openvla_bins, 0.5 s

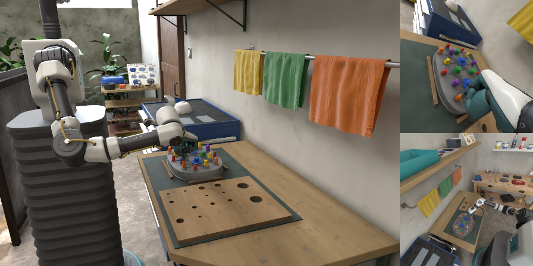R -61 97 1142, 6 93 37, 44 -36 83, 0, tips 21 44 80, 18 46 124, 6 44 75, -10 40 66, -22 39 60. Base. Camera 535, -2 -95 -31

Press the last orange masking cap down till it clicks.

128 139 131 128 128 128 0 128 128 128 128 130 128 128 128 128 128 128 128 128 128 128 128 128 128
